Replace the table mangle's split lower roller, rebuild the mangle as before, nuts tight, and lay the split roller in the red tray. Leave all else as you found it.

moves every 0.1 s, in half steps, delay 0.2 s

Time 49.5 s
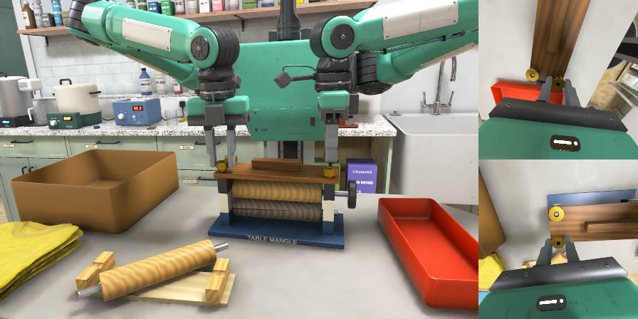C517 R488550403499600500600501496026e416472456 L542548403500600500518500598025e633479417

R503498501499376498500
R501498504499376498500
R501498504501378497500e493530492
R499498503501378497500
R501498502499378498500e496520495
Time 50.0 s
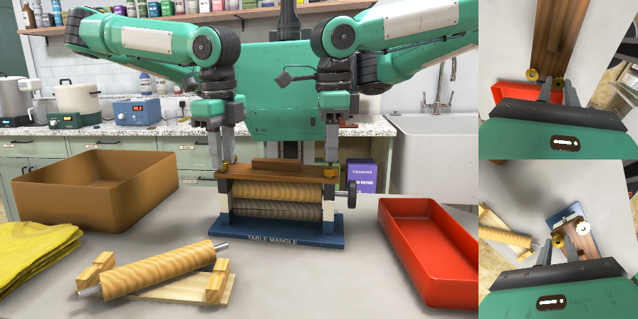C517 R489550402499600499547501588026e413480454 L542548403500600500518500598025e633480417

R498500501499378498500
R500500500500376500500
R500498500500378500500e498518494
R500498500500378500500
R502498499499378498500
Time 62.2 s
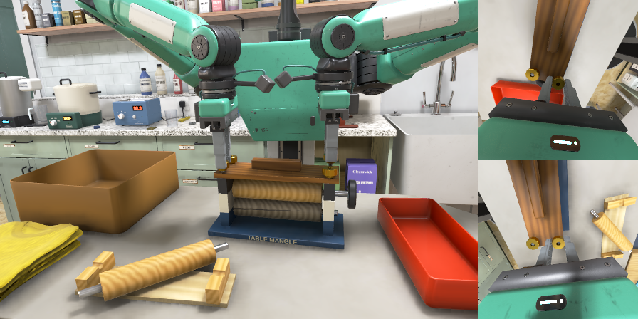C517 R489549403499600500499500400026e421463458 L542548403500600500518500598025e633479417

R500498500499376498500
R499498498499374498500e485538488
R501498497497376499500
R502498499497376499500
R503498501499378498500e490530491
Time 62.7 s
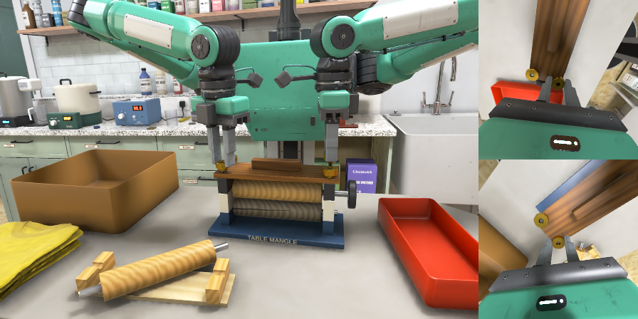C517 R488549403500600500583500444026e417470456 L542547403500600500518500598025e633479417

R503498501499376498500
R503498501499376498500
R503498503499378498500e494528494
R501498504499378498500
R501498504501376497500e494524494
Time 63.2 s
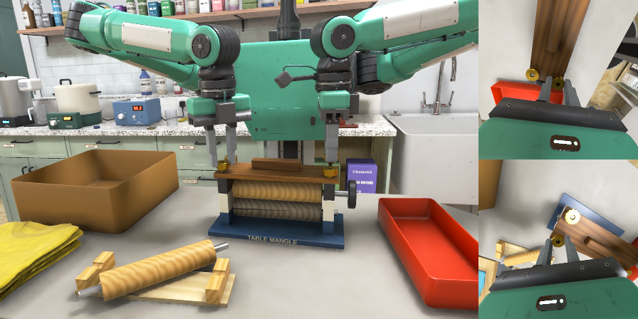C517 R489549402499600500581501559026e413479454 L542548403500600500518500598025e633479417

R501498502501376497500
R501498502499376498500
R498500501500376500500e496522495
R498500501500376500500
R500498500500378500500
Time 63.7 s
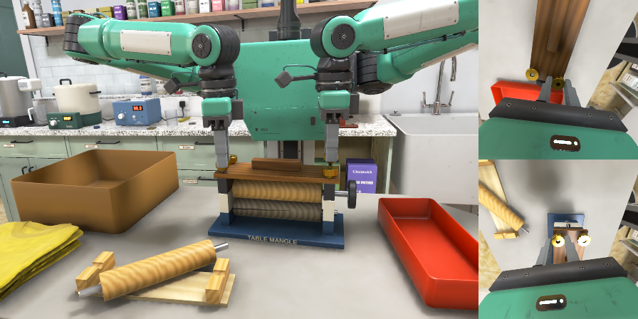C517 R489549403500600499483501599026e412485454 L542548403500600500518500598025e633479417

R500498500499378498500e498520494
R500498500499378498500
R503498501499378498500
R501498502500376500500e502518493
R501498502499376498500
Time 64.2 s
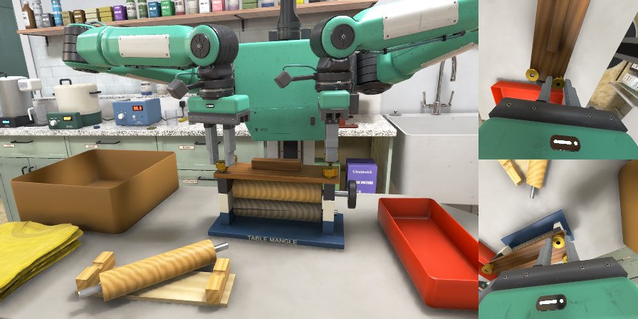C517 R489549402500600500408500540026e411489453 L542548403500600500518500598025e633479417

R501498504499376498500e501516496
R501498504499386498500
R501494502500428500500
R501490502500470500500
hold
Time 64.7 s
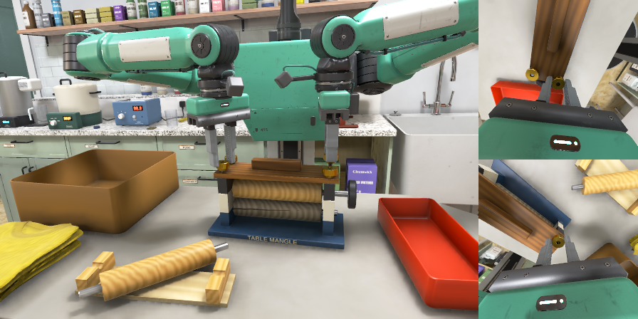C517 R489549403500600500422500437026e410493452 L542548403500600500518500598025e633479417

hold
R501494502
R501506502500500500511
hold
hold
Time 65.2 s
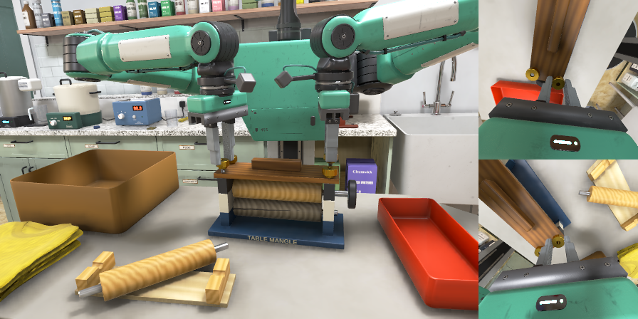C517 R489548403500600500431500427025e410493452 L542547403500600500518500598025e633479417

hold
R501498504500508500500
R501498502501550502500e501488502
R499498503499594503500
R501498502499616503500
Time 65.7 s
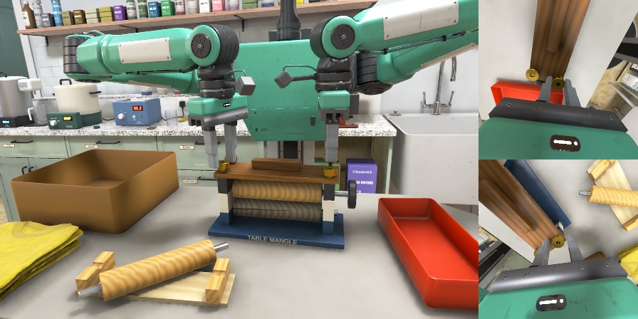C517 R489549403500600500427500432036e410493452 L542548403500600500518500598025e633479417

R501498504500620500500
R501498502500620500500e504484501
R501498502500620500500
R501498502501620502500
R501500504501622502500e508484499
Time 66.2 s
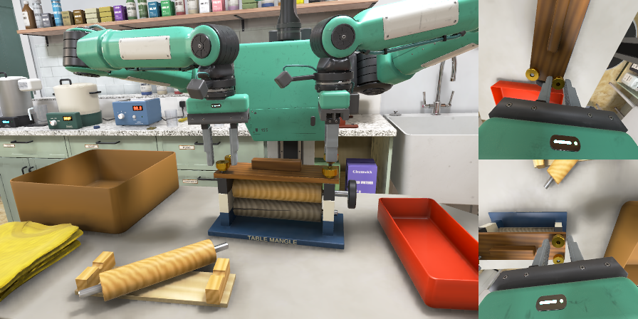C517 R489549403500600500402500520036e411490453 L542548403500600500518500598025e633479417

R501498502501622502500
R501496502498622501500
R501498502498622501500e505482502
R501498502500622500500
R503498503501622502500e509476501
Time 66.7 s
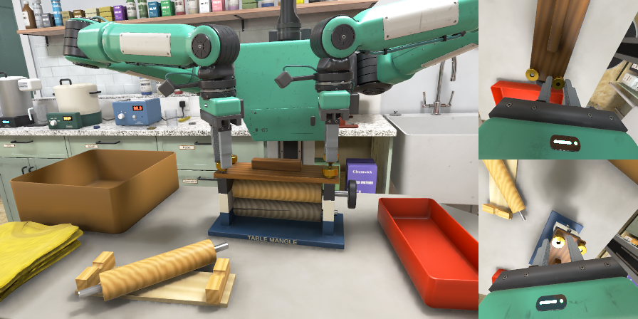C517 R489549402500600500473500596036e412485453 L542548403500600500518500598025e633479417

R501498502501622502500
R501498502501622502500
R501498502500622500500e510478503
R501498502499622503500
R501498504499622503500
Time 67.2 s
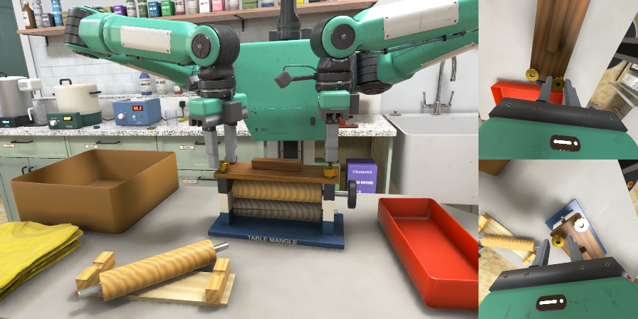C517 R489549402500600500574500567036e413479454 L542548403500600500518500598025e633479417

R503498503501620502500e513476502
R501498502500620500500
R501498502500620500500e517470505
R501498502501620502500
R503498501501620502500
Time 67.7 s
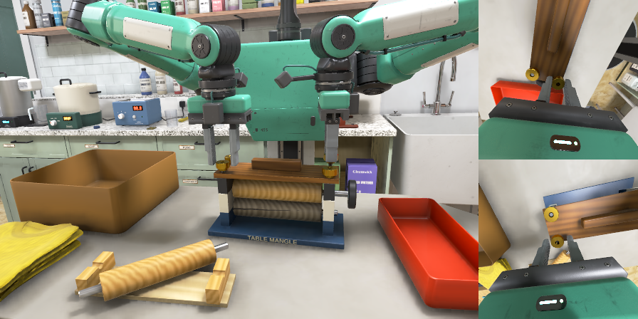C517 R489549403500600500588500453036e417470457 L542548403500600500518500598025e633480417

R501500502501622502500
R501498504501622502500
R501498504501616502486e525466504
R501498502500572500500
R501498502500526500500
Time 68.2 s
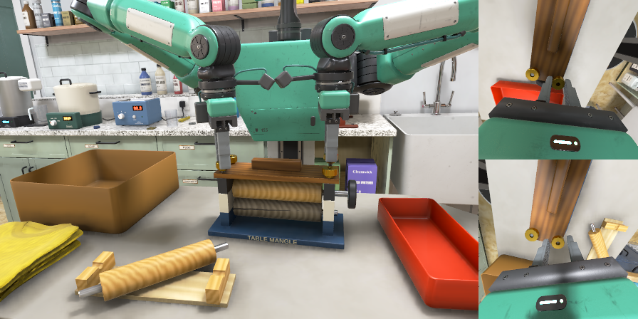C517 R489549403500600500498500400036e422461458 L542548403500600500518500598025e633479417

hold
R501498502500492500500
R501498502498450501496
R501498502497406499500
R501498502499382498500
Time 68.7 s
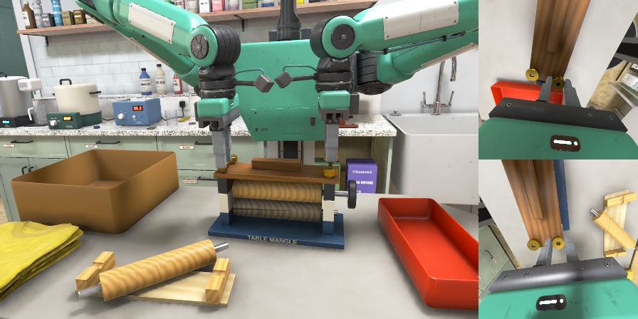C517 R489549403500600500478500402025e422461458 L542548403500600500518500598025e633479417

R500498500499378498500e483536489
R500498500499378498500
R500496500497380499500
R500498500497378499500e487532492
R502498499499380498500
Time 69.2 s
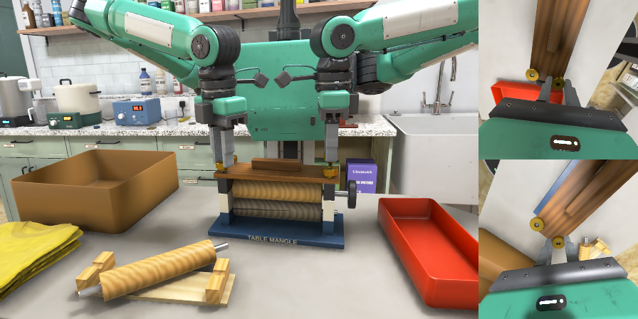C517 R489549403500600501570501428025e418469457 L542547403500600500518500598025e633479417

R502498499499380498500
R502496499499378496500e492526494
R502496499499378496500
R504498499497378499500
R504498499497378499500e495526491
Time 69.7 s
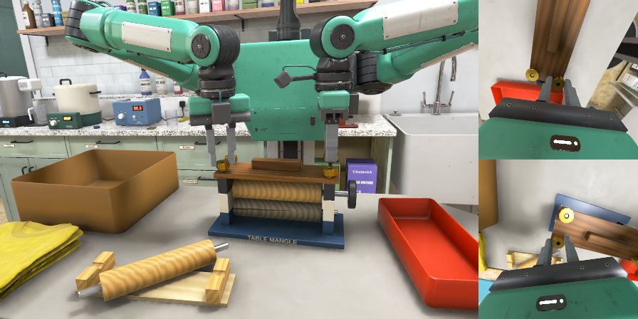C517 R488549403499600500595500530025e414476455 L541548403500600500518500598025e633479417

R504498499499380498500
R504498501501380496500
R504498501499378496500e496524495
R504496501499378496500
R504496501499378498500
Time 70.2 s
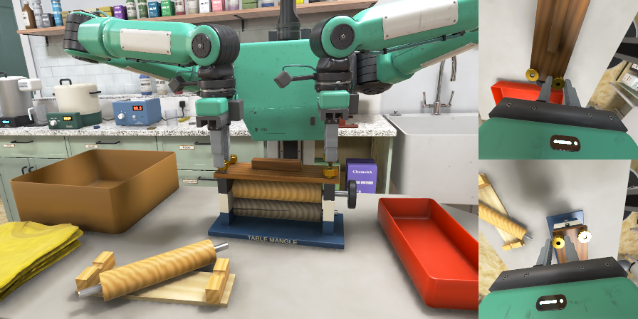C517 R488549403499600500516500599025e412483454 L541548403500600500518500598025e633479417

R503498501499380498500e500518494
R503498503499378498500
R503498503499378498500
R503498503500378500500e498520494
R501498502500378500500
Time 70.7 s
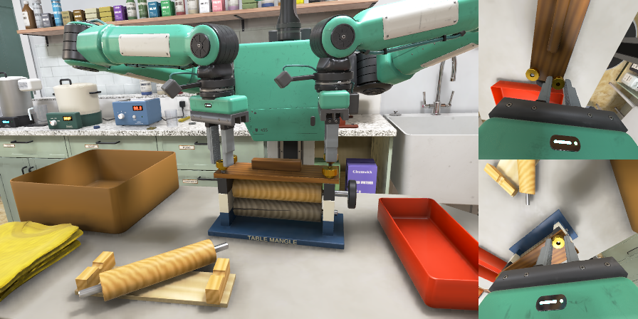C517 R489549402500600500419500558025e411488453 L542548403500600500518500598025e633479417

R501498502500378500500e499514496
R501498502499378498500
R501496504499386498500
R501494504500428500500
R501490502501472502500
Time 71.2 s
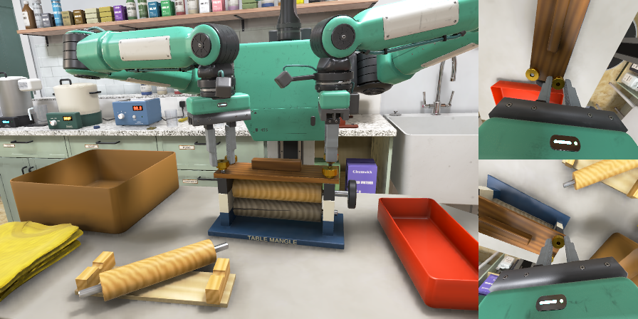C517 R489549402500600499417500444025e410494452 L542548403500600500518500598025e633479417

R501492502
hold
hold
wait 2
R501496502
hold
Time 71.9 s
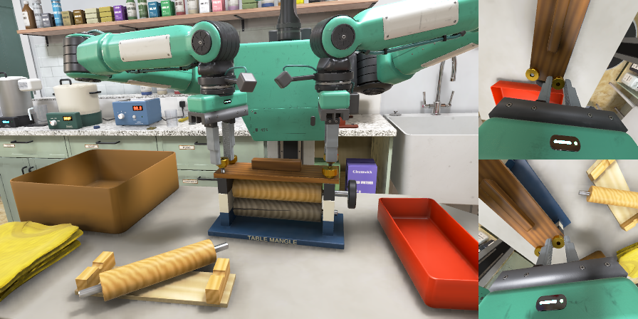C517 R489548403499600500432500427025e410494452 L542548403500600500518500598025e633479417

hold
hold
R501484502500504500500 L501484502
R498470501500510500500 L501468504500504500500
R492468496500532500500e500476506 L505460507500518500500
R487478492500556500500 L508462512500536500500
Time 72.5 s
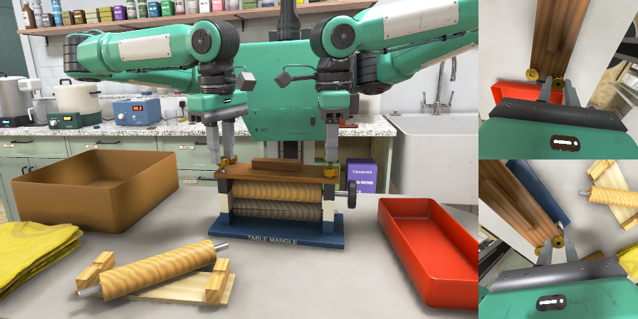C517 R489546402499600500430500429025e410492452 L542546403500600500518500598025e633478418

R480496486500580500500 L512478517500560500500
R475514483500596500500 L516498522500580500500
R472528482501604502500 L519516525500592500500e521526499
R471534483501608502500 L522528526500598500500e523532498
R472534482498606501500 L522534526501600502500e523536498
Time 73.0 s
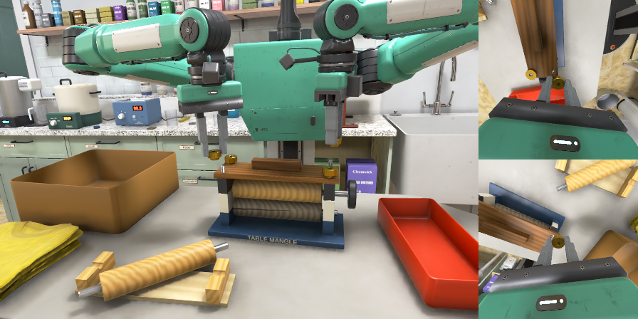C517 R485544399500600500403500475025e409490454 L544540406500600500556500583025e636479418

R472536480498608501500 L521536529501602502500e523538498
R472536482501608502500 L521536529500602500500e521536499
R472538482501610502500 L520538527500602500500e521536499
R472538480500608500500 L522538526500600500500e522536501
R472538480498606501500 L522536526501600502500e520534503
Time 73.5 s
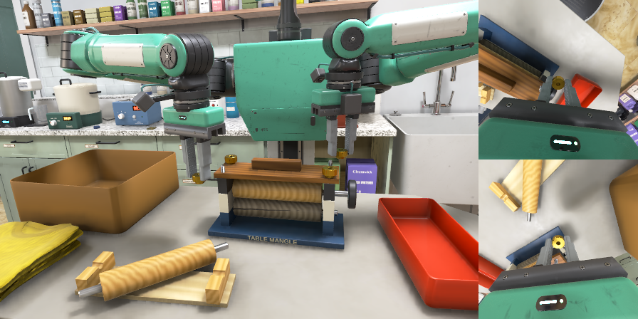C517 R476555393500600500433500574025e407492455 L550550413500600500600500496025e643490419

R471546483501608502500 L522538526500602500500e522536503
R473554484501604502500 L520540527500600500500e518534502
R478568485500590500500 L520550527500600500500e518536502
R483574489498568501500 L519560525501594502500e514540504
R490568495498540501500 L516570522501576502500e511540502
